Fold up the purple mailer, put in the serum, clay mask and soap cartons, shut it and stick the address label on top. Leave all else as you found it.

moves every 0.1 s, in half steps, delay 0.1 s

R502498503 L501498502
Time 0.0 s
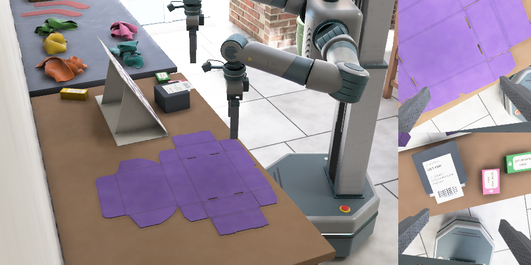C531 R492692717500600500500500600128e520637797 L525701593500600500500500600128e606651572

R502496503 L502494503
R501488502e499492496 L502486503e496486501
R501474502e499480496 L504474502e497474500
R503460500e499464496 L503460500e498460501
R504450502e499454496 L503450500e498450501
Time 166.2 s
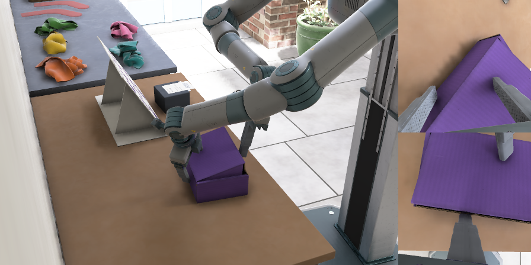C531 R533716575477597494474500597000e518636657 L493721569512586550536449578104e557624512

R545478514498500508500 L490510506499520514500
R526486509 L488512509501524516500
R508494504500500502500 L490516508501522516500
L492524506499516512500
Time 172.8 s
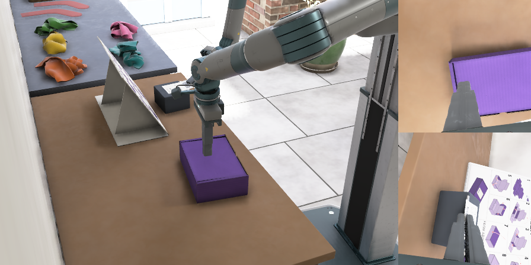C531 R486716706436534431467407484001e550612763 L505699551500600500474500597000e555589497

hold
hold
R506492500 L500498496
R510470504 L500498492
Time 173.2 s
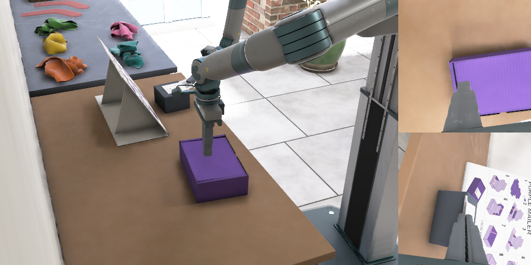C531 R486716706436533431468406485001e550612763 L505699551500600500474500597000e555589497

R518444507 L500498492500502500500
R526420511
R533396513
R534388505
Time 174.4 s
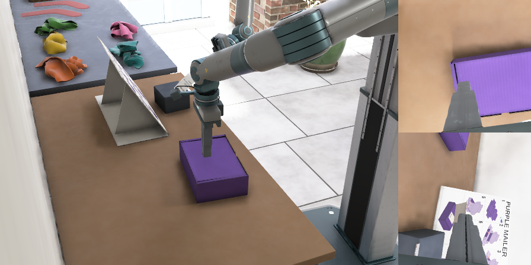C531 R497694674433535435465407486000e552602768 L504699550500600500475500597000e555589497

R524494363e437564437
R522494363500506500500e433568427
R522494363e430570415
R522496363500506500500e434576405
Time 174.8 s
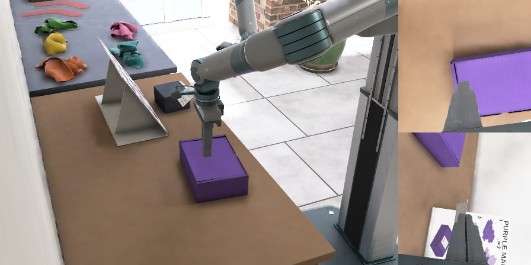C531 R501693650431535437465407487000e542614756 L504699550500600500475500597000e555589497

R524494365500506500500e437576397
R524494363500506500500e443578388
R524494365500506500500e447576380
R522494363500506500500e454574372
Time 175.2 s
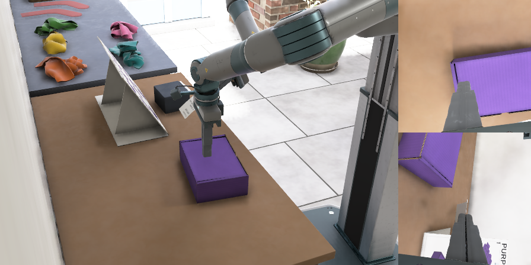C531 R504692627429535440464407488000e532627738 L504699550500600500475500597000e555589497

R524494363500506500500e460570366
R522494363502506500500e470568361
R524494363500506500500e476564359
R522496365500506500500e484558357
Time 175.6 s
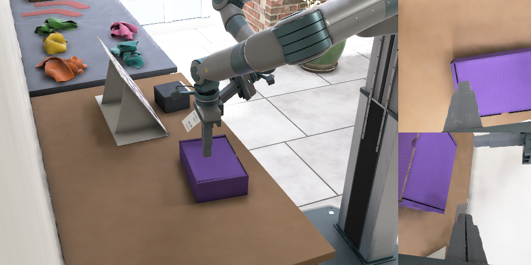C531 R507692603426536442464407489000e526639715 L504699550500600500475500597000e555589497

R524496365500506500500e492552356
R520494373500506500500e498542364
R516494409
hold
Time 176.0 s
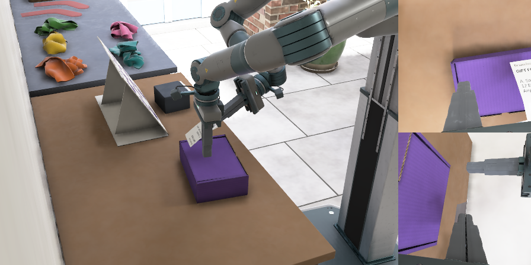C531 R511691581424535445463407491000e525647692 L504699550500600500475500597000e555589497

R506498490
hold
hold
hold
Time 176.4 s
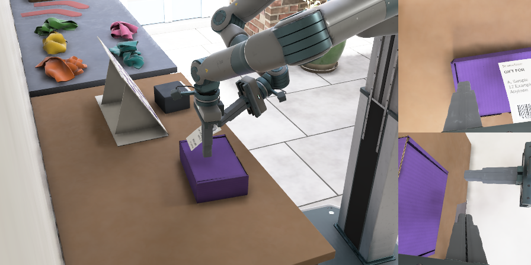C531 R511691580424536445463407491000e525648691 L504699550500600500475500597000e555589497

hold
hold
R500500502
hold
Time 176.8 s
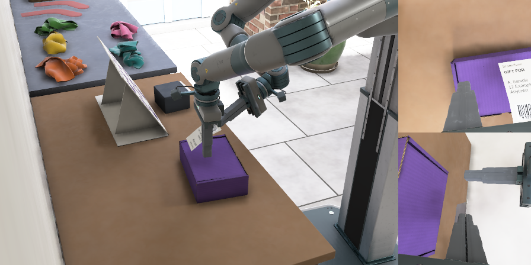C531 R511691580425536445463407491000e525648691 L504699550500600500475500597000e555589497

hold
R502498502
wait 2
R512532505
R522566507
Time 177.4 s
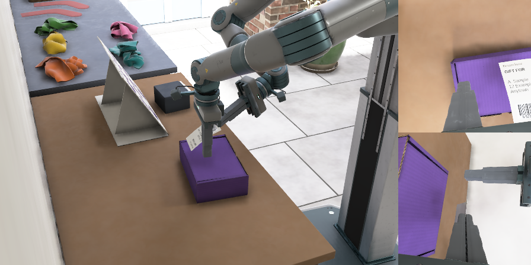C531 R511692580424535445463407491000e526648691 L504699550500600500475500597000e555589497

R530586509e534536497
R528576509e530532493 L500500508
R524562507e524524493 L494514540
R522556507e524522495 L483532579
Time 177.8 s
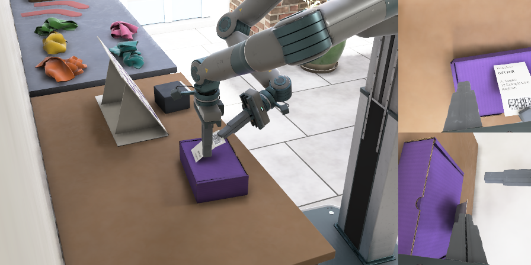C531 R516706582424535445464407491000e532654690 L504700551500600500475500597000e554589498

R518550505e522520493 L477546611
R514546507 L473552619
R510532506 L477564609
R506516504 L482572587e470562587
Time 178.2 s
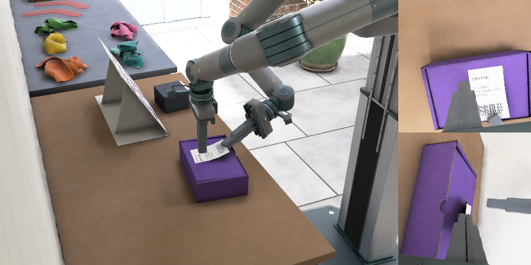C531 R518714582424535445463407491000e535658690 L499709570500600500475500597000e546598514

L490568554e483554565
L497550526
L500526506
R504498500 L504510500
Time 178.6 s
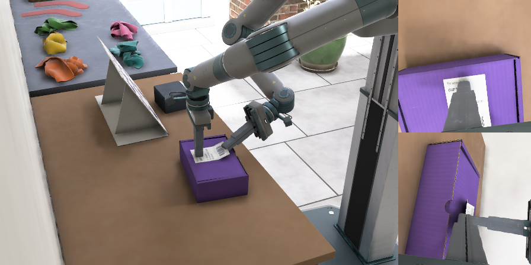C531 R518715582424535445463407491000e535658690 L498718577500600499475501597000e543604522

hold
hold
R504498500500500500510
R504498500500500500509
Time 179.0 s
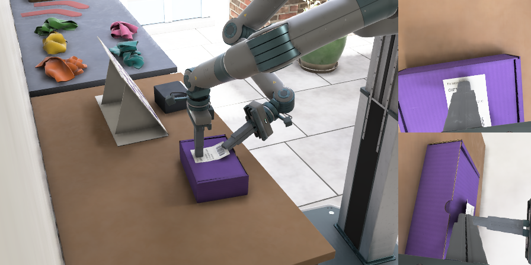C531 R518715582424535445463407491005e536658690 L498718577499600499475500597000e543605522

hold
hold
R502498502
R520496507
R543496512
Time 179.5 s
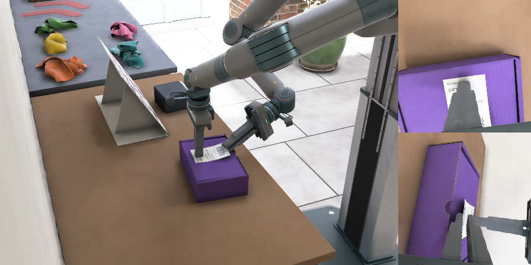C531 R519715582424535445464407491009e536658690 L498718577499600499475500597000e543605522

R559502515500500500503e522518503
R561510513500500500492
R544536500
R528560489 L506508502
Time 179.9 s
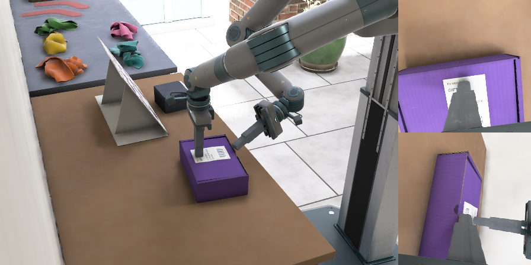C531 R529717585425536445463407491000e541662690 L498718577499600499475500597000e543605522

R509554486 L520508505
L538510510
L557510516502500498500
L567510517
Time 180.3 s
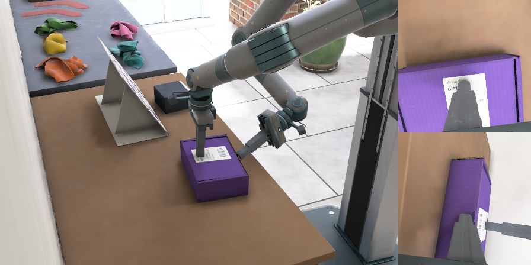C531 R530723583424535445464407491000e544665688 L501718578498600499475500597000e544604520

L569510517e506502490
L569510517e504504494
L569508517
L569508519
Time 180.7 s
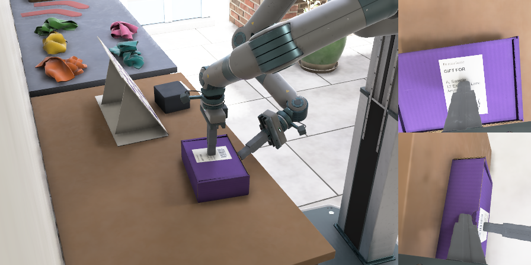C531 R530724583425536445463407491000e544665688 L509718580498600500475500597000e544604519

L569508517
L563506515
L546496510
L524482505502500494531
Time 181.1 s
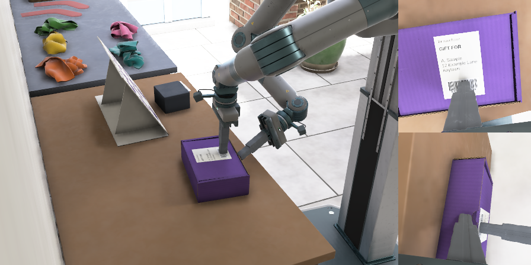C531 R530724583425536445463408491000e544665688 L520719583498600500475500597000e546605517

L482472495
L447470484500500498540e490476506
L423480479e489484515
L411490478500500500500e489488519
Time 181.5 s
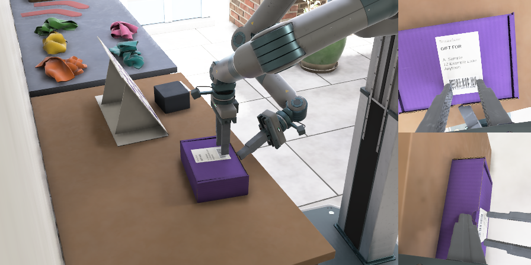C531 R530724583425536445463407491000e544665688 L513715581500600500475500597045e545602517

L405500476
L407510476
L433522481
L463528488
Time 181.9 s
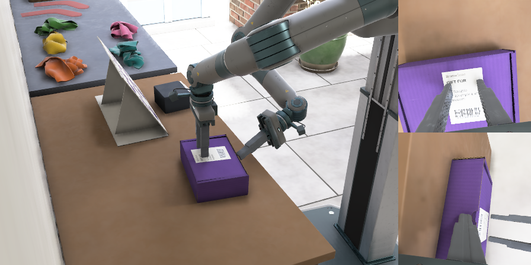C531 R530724583425536445463407491000e544665688 L498716577500600500475500597045e543603522

L488522497
L502512500
R502500500 L520510505
L540510510
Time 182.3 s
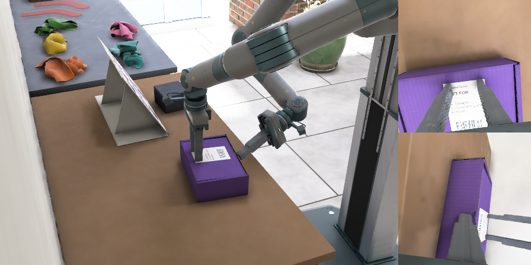C531 R530723583424535445463407491000e544665688 L496718577500600500475500597045e543605523

L559510515e505500488
L571510517e505500488
L575510519e506502490
L575510519e507506488
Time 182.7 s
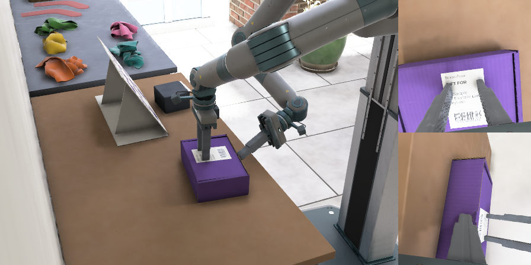C531 R530724583425536445463407491000e544665688 L504718579498600500475500597045e544604520

L575510519e508508490
L573510517
L575508519
L573508517
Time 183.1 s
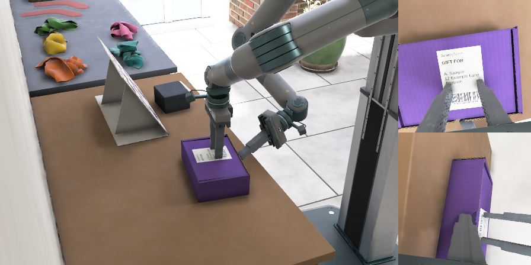C531 R530724583425536445463408491000e544665688 L513718581498600499475500597045e545604518

L555508514
hold
hold
hold
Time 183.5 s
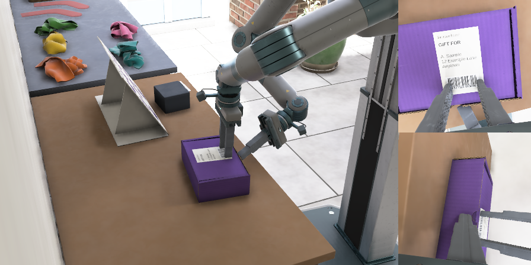C531 R530724583425536445463408491000e544665688 L520719583497600499475500597045e546605517

hold
R529484515e502504504 L512462499
R558470534500500502519e511506520 L510420492502500496503e497442476
R557456566e504496550 L510390464
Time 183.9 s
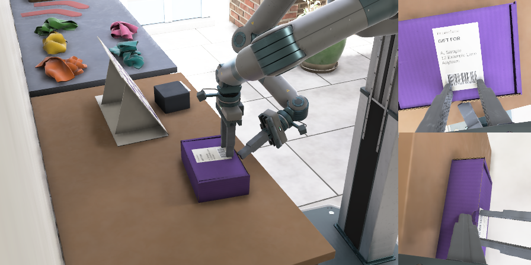C531 R534722585425536445463408491002e545665689 L520714583499600500475500597048e546601515

R530448589500500502532e493480576 L521398435500500498504
R501446604e478464595 L532424405
R487444607500500500516e474454601 L535444388500500498504
R481444607e477446605 L539458376
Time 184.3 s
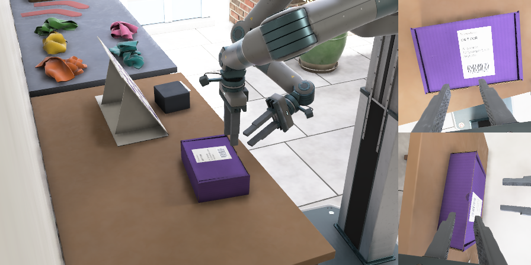C531 R537713601425536445463407490050e543661704 L524699569499600500475500597056e552588501

R482446603e482446599 L543460374500500500503
R489462573e489460569 L543460376
R496480538 L541462384
L528474419
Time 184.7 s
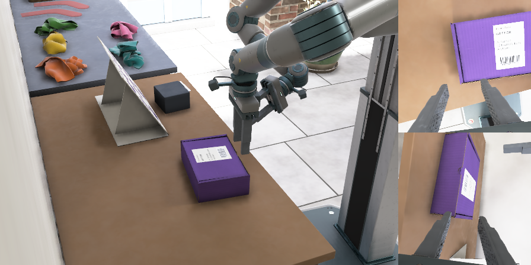C531 R535706615425536445463408490050e540653717 L531692548499600500475499597059e566581484

L516486457
hold
hold
hold
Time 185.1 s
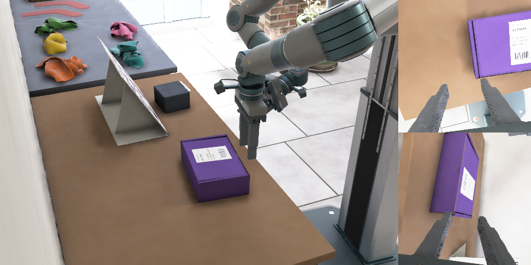C531 R534706615425536445463408490050e540653717 L533691542499600500475499597059e571580480

hold
hold
R504498500
hold
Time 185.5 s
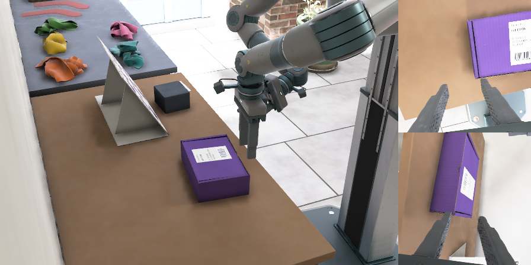C531 R534706615425536445463407490050e540653717 L533691543500600500475500597059e570579480

hold
hold
hold
hold
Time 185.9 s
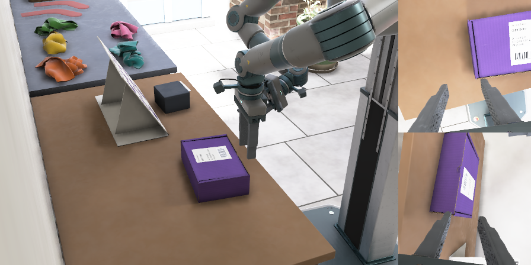C531 R534706615425536445463408490050e540653717 L533691543500600500475500597059e570579480

hold
hold
hold
hold
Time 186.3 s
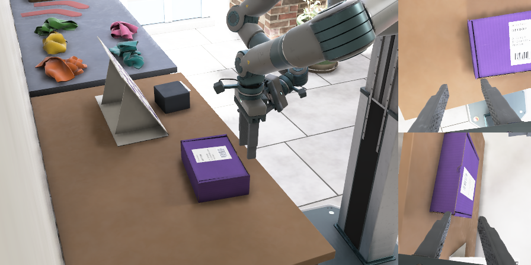C531 R534706615425536445463407490050e540653717 L533691543500600500475500597059e570579480

done
